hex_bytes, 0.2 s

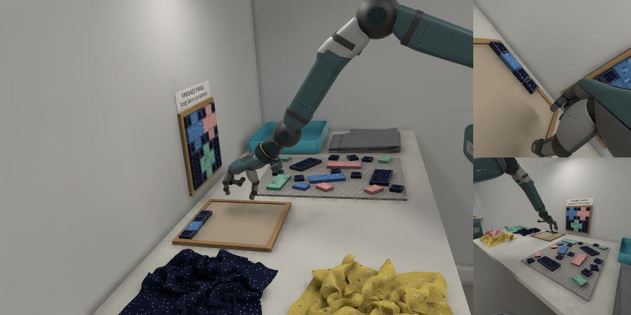R -39 461 1094, -17 97 17, -95 -20 23, 37, tips 15 11 124, 15 83 126, 7 43 74. Base. Camera 518, -3 30 95, 99 10 0

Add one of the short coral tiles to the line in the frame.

6B95F47CE8557357809CE800800800800800800800800800800800800
